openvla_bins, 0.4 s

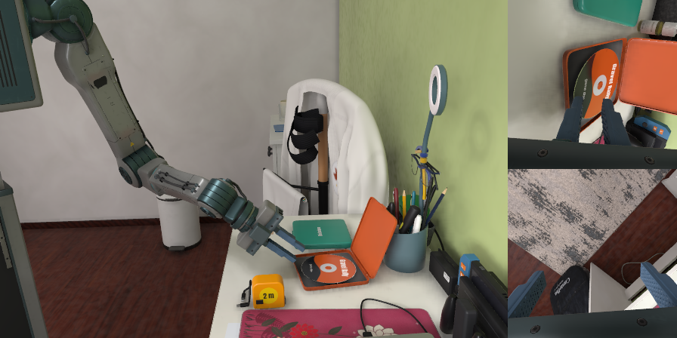R -332 258 315, 6 95 31, 74 -25 63, 110. L 91 182 934, 81 57 12, 59 -78 -23, 21. Camera 515, -6 -95 -31

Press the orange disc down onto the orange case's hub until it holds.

128 128 128 128 128 128 255 145 125 126 62 59 127 49
